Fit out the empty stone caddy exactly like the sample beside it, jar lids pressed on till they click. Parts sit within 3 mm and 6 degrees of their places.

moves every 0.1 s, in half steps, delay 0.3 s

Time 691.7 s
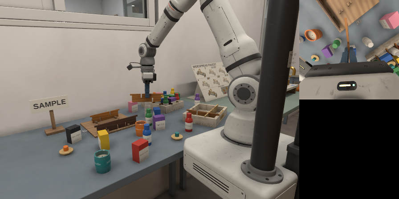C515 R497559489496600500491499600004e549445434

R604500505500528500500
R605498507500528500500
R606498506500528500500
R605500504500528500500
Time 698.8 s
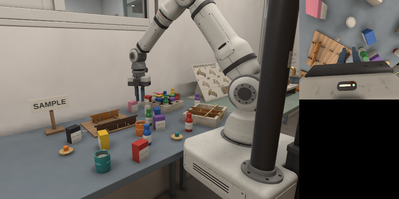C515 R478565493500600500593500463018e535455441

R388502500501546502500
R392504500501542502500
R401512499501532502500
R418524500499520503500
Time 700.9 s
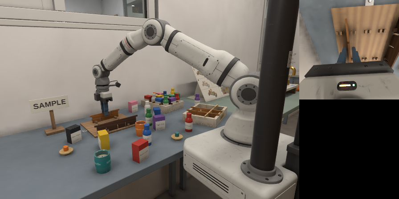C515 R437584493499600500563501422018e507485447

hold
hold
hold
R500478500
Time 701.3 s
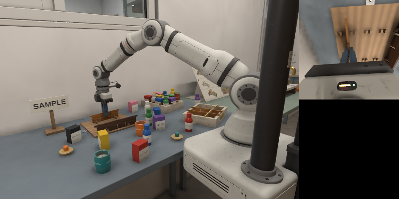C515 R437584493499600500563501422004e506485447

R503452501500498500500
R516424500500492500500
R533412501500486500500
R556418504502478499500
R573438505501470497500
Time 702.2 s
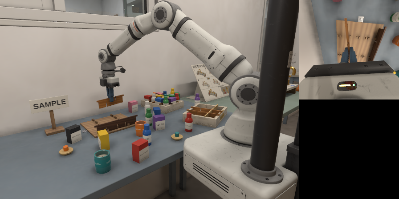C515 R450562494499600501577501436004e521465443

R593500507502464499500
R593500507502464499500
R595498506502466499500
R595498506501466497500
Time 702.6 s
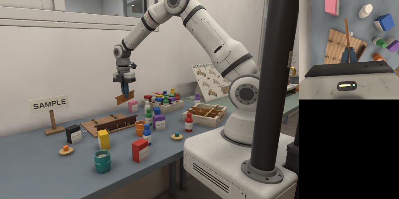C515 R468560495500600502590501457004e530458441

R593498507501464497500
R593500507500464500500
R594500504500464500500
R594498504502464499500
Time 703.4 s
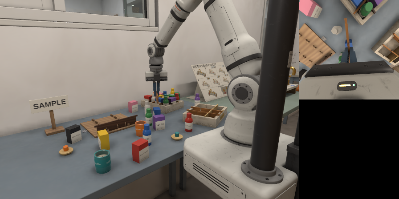C515 R511560498499600504599501513004e556444435

R592498505502466499500
R593500507502466499500
R593500507502464499500
R593498507502464499500
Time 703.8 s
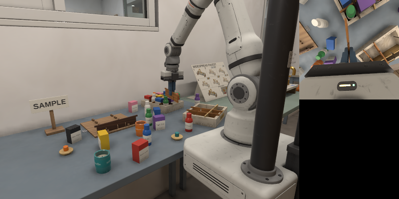C515 R532560499497600505592501539004e565441432

R592498505500464500500
R594502504500464500500
R595504506503464501500
R595510506503466501500
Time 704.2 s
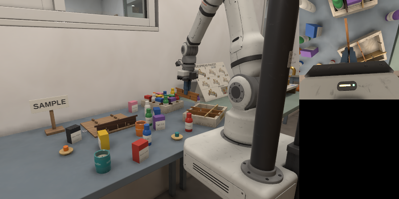C515 R552560500496600505578500562004e573439430

R585528505502476499500
R569544505499486498500
R540546504499492498500
R513536502
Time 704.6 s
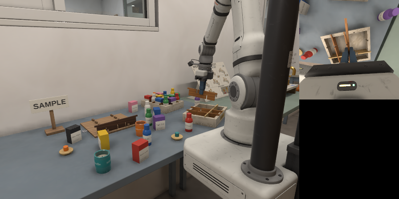C515 R573561501493600505560500580004e579440432

R500520500
hold
hold
hold
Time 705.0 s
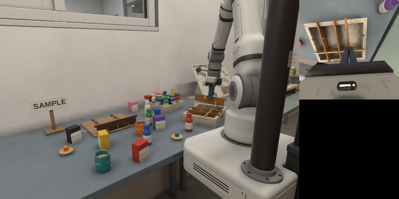C515 R580570502494600505556500583004e581442439

hold
R498502501
R498506501
R497508502
R496510500
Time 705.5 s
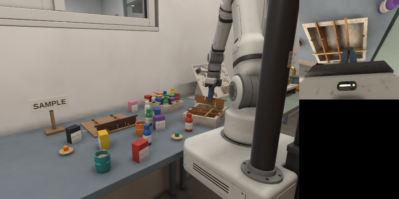C515 R580570502494600505556500583004e581442439

R495510503
R497510502
R498510501
R500510500
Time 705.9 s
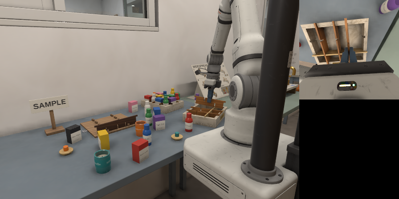C515 R579573502494600505556500583004e581443441

R503508498
R507508496
R505508497499500498500
R502510499497500495500
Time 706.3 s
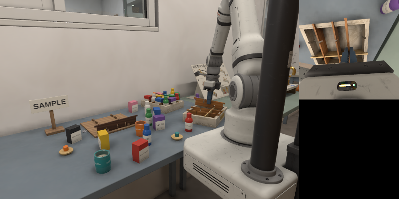C515 R579575503494600505556500583004e581444443

R500512500496500493500
R500512500496500493500
R500512500497500495500
R498512501497500495500
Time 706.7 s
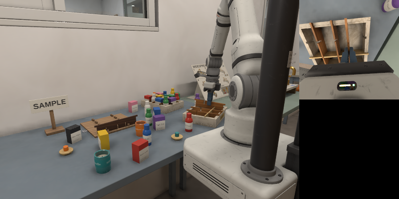C515 R579577502497600503556499583004e580445445

R498510501
R498510501
R500510500
R500510500
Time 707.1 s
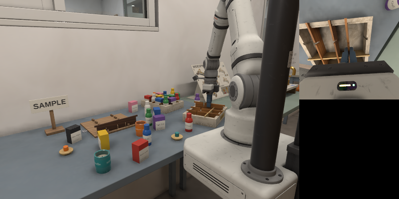C515 R579579503500600501556499583004e579446448

R500510500
R500512500
R500512500
R500510500
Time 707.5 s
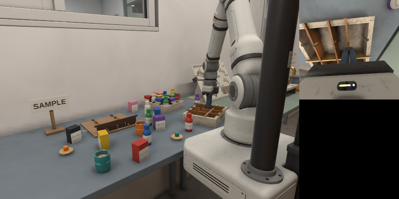C515 R579582503500600501556499583004e579447450

R500508500500500500511
hold
hold
hold
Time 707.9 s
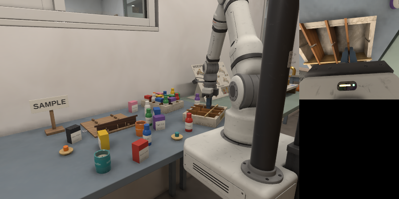C515 R579584503500600501556499583004e579448451

hold
hold
hold
hold
R500476500
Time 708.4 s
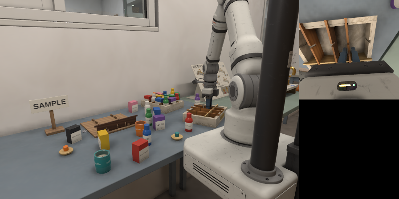C515 R579584503500600501556499583015e579448452

R497452499500498500503
R484428493500496500500
R464418487500490500500
R435436478500480500500
R412462471498470501500
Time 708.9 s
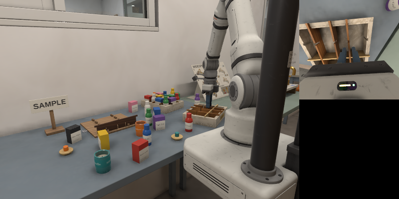C515 R577575502500600501555499584018e578444444

R400484469498466501500
R396496467498466501500
R395500465500466500500
R395502465500466500500
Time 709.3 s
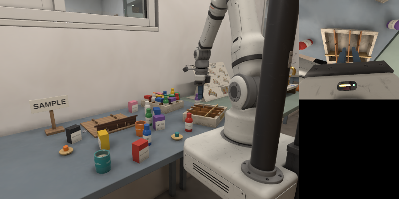C515 R563565498500600501540499592018e575440434

R393502466498466501500
R393502466499466503500
R395502465499466503500
R395502465498466501500
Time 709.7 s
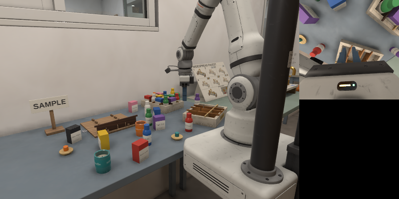C515 R537565489501600501513499599018e565440431

R393502466498466501500
R393502466501466502500
R395502465501466502500
R395502465498466501500
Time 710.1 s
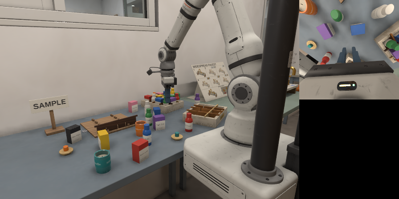C515 R514565482500600500487500599018e556442430

R394502468498466501500
R393502466499466503500
R395502465499466503500
R398504466500468500500
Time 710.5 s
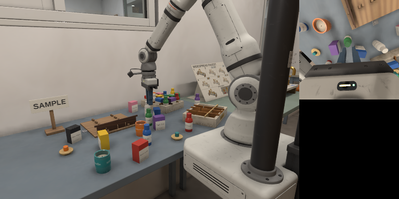C515 R491565475500600501462500593018e544445430

R407514470500476500500
R423526477498486501500
R457534486498494501500
R485534495
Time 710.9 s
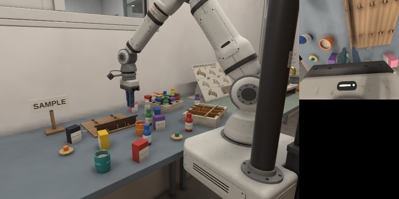C515 R472566468500600501444500583018e535450429

R500520500501500502500
R500506500
R500500500
hold
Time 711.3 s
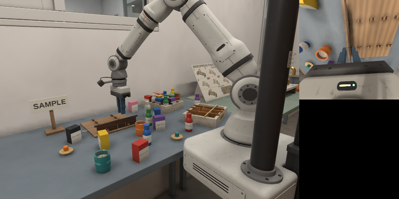C515 R464572466500600500440500580018e526455430

R500502500
R500516500
R500532500
R500540500
R500540500
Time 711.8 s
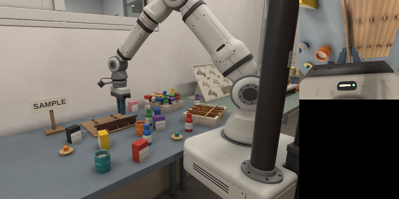C515 R463574466500600500440499580018e525456431

R500534500
R500526500500500500482
R500514500
R500506500
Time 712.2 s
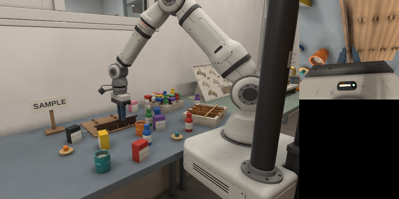C515 R463582466500600500440500580018e521460433

R500502500
hold
hold
hold
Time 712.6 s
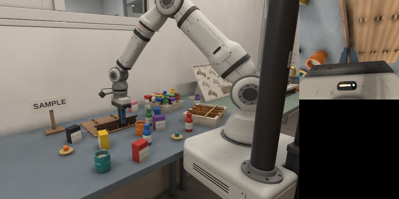C515 R463584466500600500440500580005e520461433

hold
R500478500
R503452501
R514426503498498501500
R530414510498496501500
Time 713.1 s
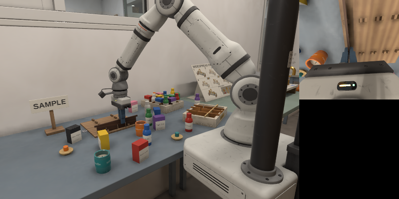C515 R463584466500600500440500580004e520461433

R554418519500494500500
R574434526500492500500
R590456532498490501500
R596476535498490501500
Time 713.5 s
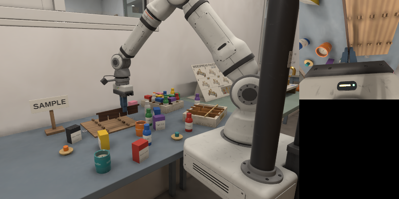C515 R470566468499600500438499578004e533451429

R599490536500492500500
R601496535500492500500
R601500535500492500500
R602500537500490500500
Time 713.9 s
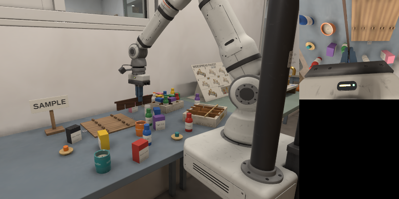C515 R490560475498600499433499574004e547444428

R602500537499490498500
R601500535499492498500
R602500537500492500500
R602500537500490500500
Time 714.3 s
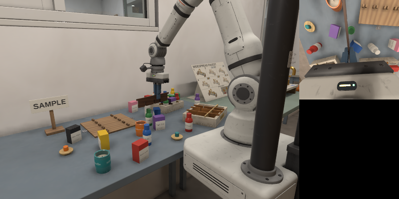C515 R513560483497600498428499569004e557441429

R602500537500490500500
R602500537500492500500
R602500537500492500500
R602500537499490498500
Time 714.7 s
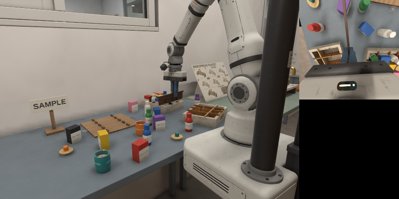C515 R535560491497600498423499564004e566440430

R600506538499490498500
R596514535499492498500
R584530531500494500500
R564544525500496500500
